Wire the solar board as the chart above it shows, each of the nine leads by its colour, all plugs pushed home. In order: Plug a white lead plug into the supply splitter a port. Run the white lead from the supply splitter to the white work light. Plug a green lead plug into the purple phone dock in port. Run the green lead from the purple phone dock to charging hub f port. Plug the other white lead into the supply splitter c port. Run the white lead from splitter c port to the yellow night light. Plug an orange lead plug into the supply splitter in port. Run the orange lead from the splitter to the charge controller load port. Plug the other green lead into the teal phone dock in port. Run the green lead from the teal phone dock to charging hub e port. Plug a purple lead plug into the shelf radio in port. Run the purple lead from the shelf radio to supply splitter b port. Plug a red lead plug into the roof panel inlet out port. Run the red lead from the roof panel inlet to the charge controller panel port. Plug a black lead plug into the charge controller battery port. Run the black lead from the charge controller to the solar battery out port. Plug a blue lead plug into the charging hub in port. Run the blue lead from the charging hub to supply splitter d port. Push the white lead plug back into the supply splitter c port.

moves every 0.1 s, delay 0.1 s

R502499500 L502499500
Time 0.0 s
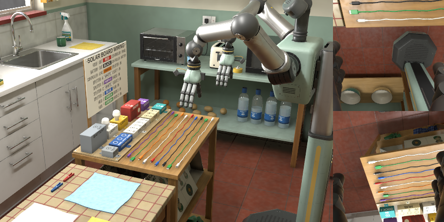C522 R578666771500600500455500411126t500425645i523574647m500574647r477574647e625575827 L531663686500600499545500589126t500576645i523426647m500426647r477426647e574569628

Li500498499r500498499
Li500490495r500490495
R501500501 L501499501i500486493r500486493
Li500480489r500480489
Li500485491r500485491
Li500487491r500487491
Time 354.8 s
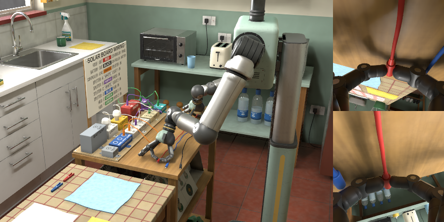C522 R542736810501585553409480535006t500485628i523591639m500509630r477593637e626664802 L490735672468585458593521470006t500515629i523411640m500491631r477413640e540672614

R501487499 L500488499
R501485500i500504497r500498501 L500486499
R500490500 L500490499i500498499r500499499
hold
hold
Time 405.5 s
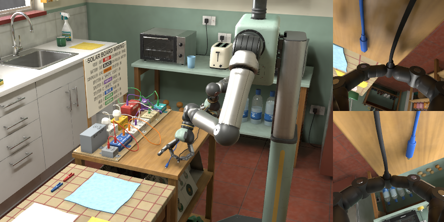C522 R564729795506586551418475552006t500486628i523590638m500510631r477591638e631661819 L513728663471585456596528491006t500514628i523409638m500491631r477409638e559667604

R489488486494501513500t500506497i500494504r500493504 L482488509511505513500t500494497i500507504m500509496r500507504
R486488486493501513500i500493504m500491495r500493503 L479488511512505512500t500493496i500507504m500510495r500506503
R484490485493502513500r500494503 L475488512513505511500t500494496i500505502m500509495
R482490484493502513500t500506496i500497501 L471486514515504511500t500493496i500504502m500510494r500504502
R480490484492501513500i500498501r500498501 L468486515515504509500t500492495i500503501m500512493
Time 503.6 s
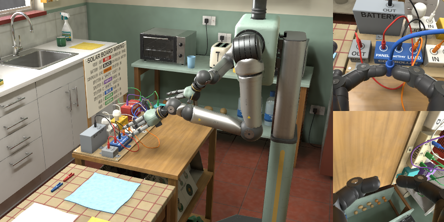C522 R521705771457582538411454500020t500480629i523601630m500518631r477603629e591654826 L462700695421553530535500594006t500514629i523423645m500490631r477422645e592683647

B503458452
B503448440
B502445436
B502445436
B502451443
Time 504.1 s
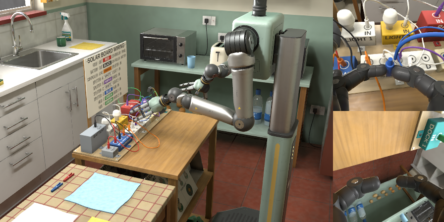C522 R541706811465582545413454517020t500480629i523601630m500518631r477603629e621654851 L469700748428553544552501585006t500514629i523423645m500490631r477422645e588683675

B502460453
B501473468
B501487484
hold
hold
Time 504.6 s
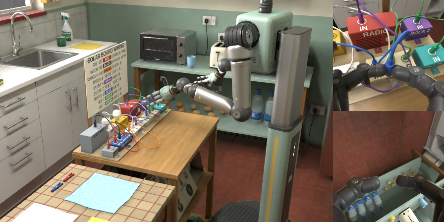C522 R564705839472582549417453530020t500480629i523601630m500518631r477603629e647654866 L483700787435553554564501577006t500514629i523423645m500490631r477422645e589683697

hold
hold
hold
hold
hold
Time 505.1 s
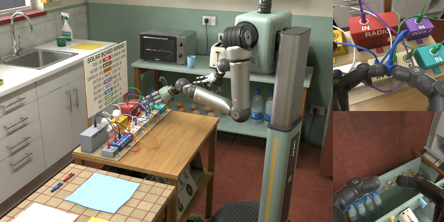C522 R563705837472582550417453530020t500480629i523601630m500518631r477603629e647654866 L482700786435553554564500577006t500514629i523423645m500490631r477422645e588683697

hold
L494500499496499499500
L488499500492497497500
L484499502492496493500t500493494m500510495
L482499504493494488500
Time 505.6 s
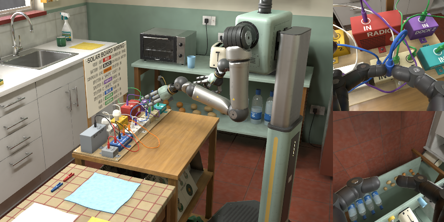C522 R563705837472582550417453530020t500480629i523601630m500518631r477603629e647654866 L479700786435557550563504578006t500514629i523423645m500490631r477422645e585684700

L482498504494492486500t500493495
L484497503495491486500t500492495m500513493
L485498502495489488500t500492495m500515491
L485498503495487490500t500493496m500513492r500500501
L486499501494486492500t500492495m500515490
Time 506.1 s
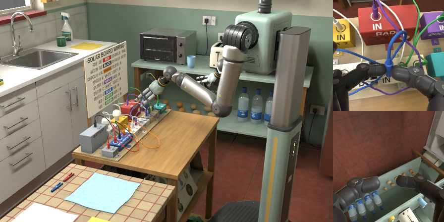C522 R563705838472582550417453530020t500480629i523601630m500518631r477603629e647654866 L471700788444575536552499585005t500513628i523423645m500490632r477422645e565682711

L487499500494485494500t500491494m500517489
L489500499495483496500t500489493m500519487
L491501499496483499500m500521485
L493501499497484501500
L494501498497484502500
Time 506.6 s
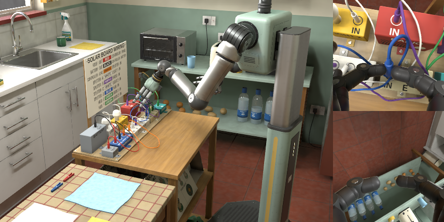C522 R563705837472582550417453530020t500480629i523601630m500518631r477603629e647654866 L463701788446583510522503597005t500513628i523423645m500490632r477422645e537673710

L495501497497483503500
L495502496498483504500
L497503496499484505500
L498503496499484506500
L499503495499484507500
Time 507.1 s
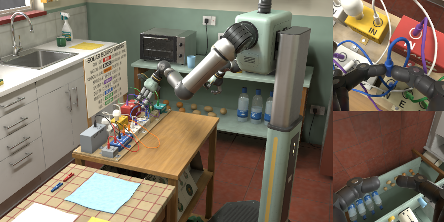C522 R563705837472582550417453530020t500480629i523601630m500518631r477603629e647654866 L460703786441580488490507599005t500513628i523423645m500490632r477422646e521661715

L499504494499485507500t500488493m500522484
L500506493499485507500
L502506492499485508500
L503507490499485509500
L504509488498486510500
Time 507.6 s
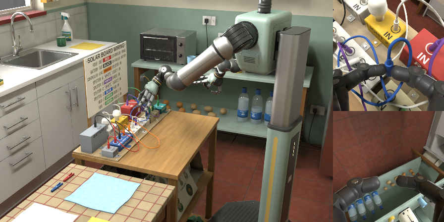C522 R563705837472582550417453530020t500480629i523601630m500518631r477603629e647654866 L459706783436570469460505592005t500513628i523423645m500490632r477422646e515653723

L506511486497487510500
L506511484496488510500
L507510486496490508500
L505507490497493506500
L503503494t500490495m500518488
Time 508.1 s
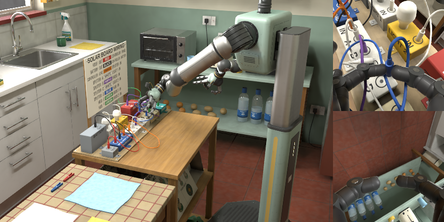C522 R563705837472582550417453530020t500480629i523601630m500518631r477603629e647654866 L462712775434556449439500579005t500513628i523423645m500490632r477422646e517651731

L502500497500499501500t500494497i500501501m500512492r500501500
hold
Li500500501
L501500499m500512493
L505504500498497498500
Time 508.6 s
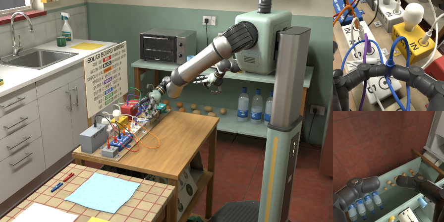C522 R563705837472582550417453530020t500480629i523601630m500518631r477603629e647654866 L462713774434553447437499577005t500514629i523423646m500491632r477423646e517651732

L508509501497495497500
L506510501i500499499r500499500
L502509499499499500500
L501505498
hold
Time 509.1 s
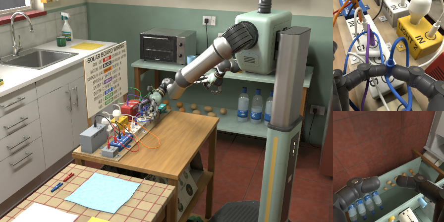C522 R563705838472582550417453530020t500480629i523601630m500518631r477603629e647654866 L464718775438553442433504574005t500514629i523422645m500491632r477422645e523655737

hold
hold
hold
L500498498
hold
hold
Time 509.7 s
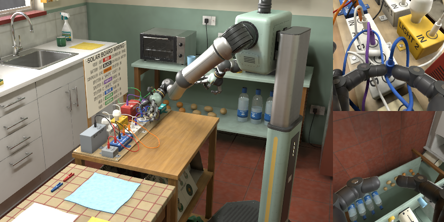C522 R563705838472582550417453530020t500480629i523601630m500518631r477603629e647654866 L464718774438553442433503574005t500514629i523422645m500491632r477422646e524655737

L501499498
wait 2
L500501498501499501500
L500504498503498502500e508504506
L501504498e509505507
L501502498e508504507
L501502498e508503506
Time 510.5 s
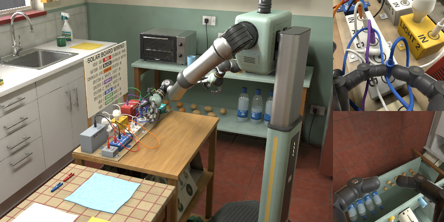C522 R563705837472582550417454530020t500480629i523601630m500518631r477603629e647654866 L464720774439553442432500573005t500514629i523422645m500491632r477422646e525656738

L501503499
hold
Lt500492495i500501500m500513492
Lt500491495m500515491
Lt500490494m500516489
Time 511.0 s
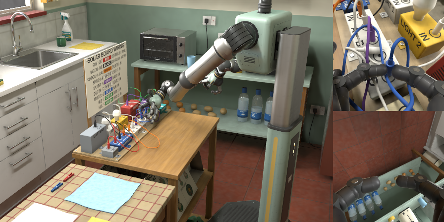C522 R563705838472582550417453530020t500480629i523601630m500518631r477603629e647654866 L464721774438553442432500573005t500514629i523422645m500491632r477422646e528657740

Lt500489493m500518488
L502500500
L503500501501499501500t500490494m500517489
L504501502m500516490
L504501502501499501500t500491495m500515491e508502508
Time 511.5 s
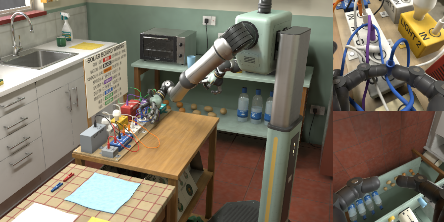C522 R563705837472582550417453530020t500480629i523601630m500518631r477603629e647654866 L464721774439553442431499572005t500514630i523423645m500491632r477422646e528657740

Lm500514491e507502506
hold
Lt500492495m500513492
hold
Lt500490494i500499500m500515490r500499499
L501500498504500499500t500486491i500497499m500522484r500498499
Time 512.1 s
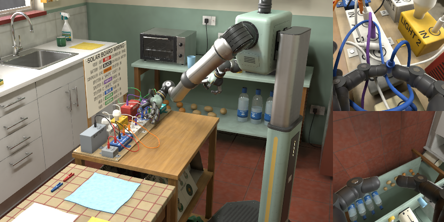C522 R563705837472582550417453530020t500480629i523601630m500518631r477603629e647654866 L465721775439553442431498572005t500514630i523423645m500491632r477422646e530657742

L500500497507499499500t500484489i500499500m500524481r500499499
L500501497506499499500m500525481
L501502498r500501500
L501504498i500501500
L501505499
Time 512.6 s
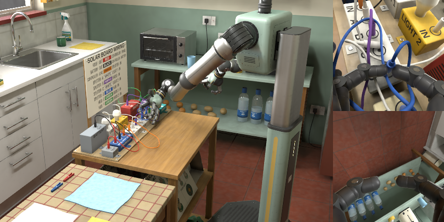C522 R563705837472582550417453530020t500480629i523601630m500518631r477603629e647654866 L465722775440558446430494571005t500514630i523421645m500491631r477422645e528658739

hold
hold
hold
L501497498m500523484
L501492498501499500500
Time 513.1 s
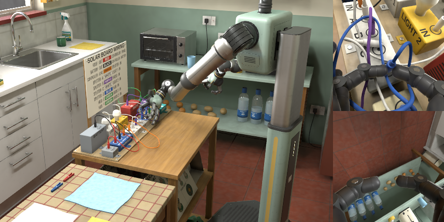C522 R563705837472582550417453530020t500480629i523601630m500518631r477603629e647654866 L465722775439558445430494571005t500514630i523422645m500491631r477422645e529658740

L500491498505496503500t500486490i500501501m500521486
L501493499508494505500t500488492m500518489r500501501
L502496499506495503500m500516490
Lt500492495i500501501m500512493
Li500501500
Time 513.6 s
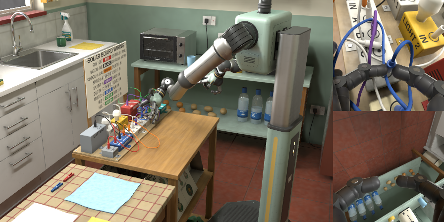C522 R563705837472582550417453530020t500480629i523601630m500518631r477603629e647654866 L465720775441560446426485566005t500514630i523423645m500491632r477423645e526656739

hold
Li500500499
hold
hold
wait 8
L502501498499502499500
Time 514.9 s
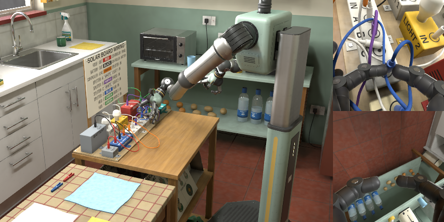C522 R563705837472582550417453530020t500480629i523601630m500518631r477603629e647654866 L465720775441560446426485565005t500514630i523423645m500491632r477423646e527656740

L502502498497504497500
L502502498
L501502498
L501503498
L501503499t500490494i500499500m500514492r500499499
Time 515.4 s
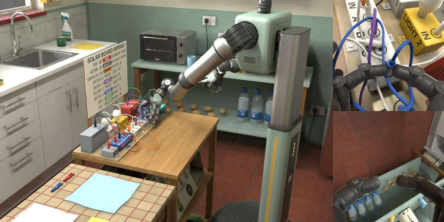C522 R563705837472582550417453530020t500480629i523601630m500518631r477603629e647654866 L465721775441560447428489568005t500514630i523423645m500491632r477423646e527657739

Lt500489493m500515490
L501502498t500488492m500517489
Lt500487491m500519487
Lt500485490m500521486
L501500498m500521485
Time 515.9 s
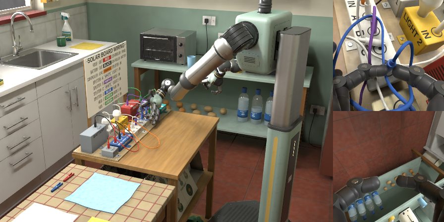C522 R563705838472582550417453530020t500480629i523601630m500518631r477603629e647654866 L465722775440560447428489568005t500514631i523422645m500492631r477422645e528658739

L501497498
L501494498
L501493499501498499500t500486491m500519487
L501495500502497499500t500490494i500501501m500514492r500501501
L500497500502498500500t500492495m500511494
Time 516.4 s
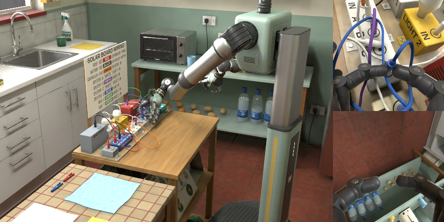C522 R563705838472582550417454530020t500480629i523601630m500518631r477603629e647654866 L465721775442561446427489568005t500514631i523422645m500492631r477422645e527657739

hold
hold
hold
hold
hold
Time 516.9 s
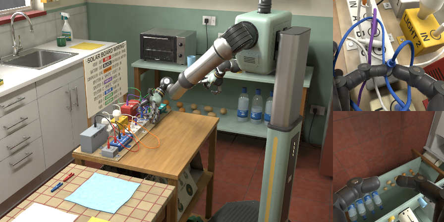C522 R563705838472582550417453530020t500480629i523601630m500518631r477603629e647654866 L465720775443562446426488566005t500514631i523423646m500491632r477423646e527656739

hold
L502500499499501499500
L502501498499501498500
L501502498
L500502498
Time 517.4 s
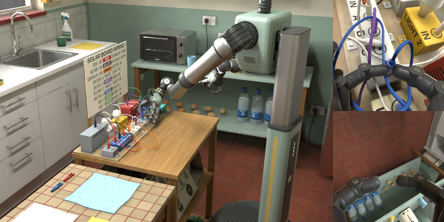C522 R563705838472582550417453530020t500480629i523601630m500518631r477603629e647654866 L465721775443562446426490567005t500514631i523423646m500491632r477423646e527657739

L501502499
L501503498t500491494i500499499m500513492r500499499
L501503498t500490493m500515491
Lt500488493m500516490
Lt500487491m500518488
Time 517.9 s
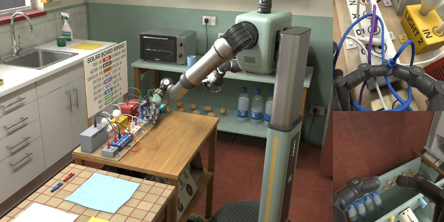C522 R563705837472582550417453530020t500480629i523601630m500518631r477603629e647654866 L465722775443562446426490567005t500514631i523423645m500492631r477423645e529658740

Lt500486491m500520487
Lt500484488m500523483
L501500498503497501500t500483488m500524482
L501500498506495502500
L502501498505496502500
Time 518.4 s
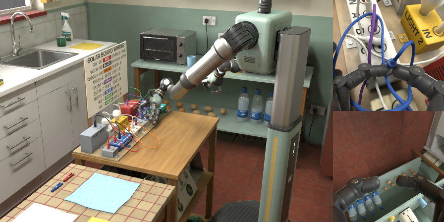C522 R563705837472582550417453530020t500480629i523601630m500518631r477603629e647654866 L465722775443563447425488565005t500514631i523422645m500492631r477422645e529658740

L502502498
L502503498500500500500
L502504498
L502504498
hold
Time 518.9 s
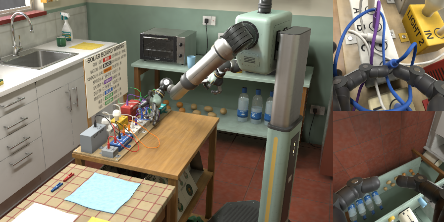C522 R563705837472582550417453530020t500480629i523601630m500518631r477603629e647654866 L465723776444564448424484563004t500515632i523422645m500493629r477422645e529658740

hold
L502502498503497501500
L502501497507494502500
L502500497508493502500
L502500497507493502500
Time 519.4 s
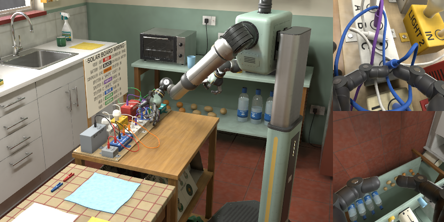C522 R563705838472582550417453530020t500480629i523601630m500518631r477603629e647654866 L465723776445566449421480558004t500515632i523422645m500493629r477422645e530658740

L502501498505495501500t500481486m500522485
L503502498
L503504498500500500500
L502505499
L502505499
